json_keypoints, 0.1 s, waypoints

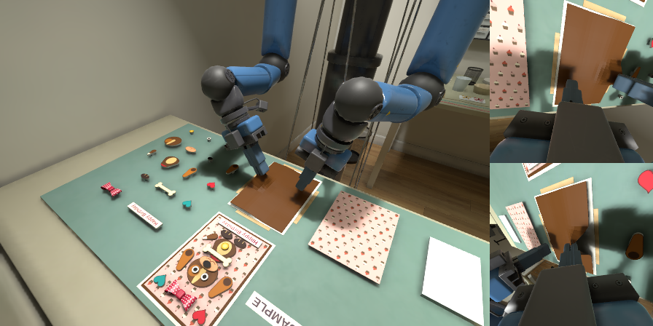R 429 -98 60, 9 57 -82, -13 -81 -57, 1. L 422 5 52, 0 -29 -96, -14 -95 28, 0. Base. Camera 866 81 423, -72 -37 -59, -47 89 1
{"right": {"points": [418.7, -166.3, 158.6, 430.4, -89.9, 66.3, 427.8, -106.8, 54.3]}, "left": {"points": [422.0, 39.0, 166.7, 420.4, -4.8, 54.6, 423.2, 14.2, 48.9]}, "base": [0.0, 0.0, 0.000]}

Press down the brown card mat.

{"right": {"points": [419.0, -167.2, 153.5, 430.3, -91.3, 60.7, 427.9, -107.5, 49.3]}, "left": {"points": [447.1, 2.0, 166.3, 446.4, -45.2, 55.5, 449.2, -26.4, 49.3]}}
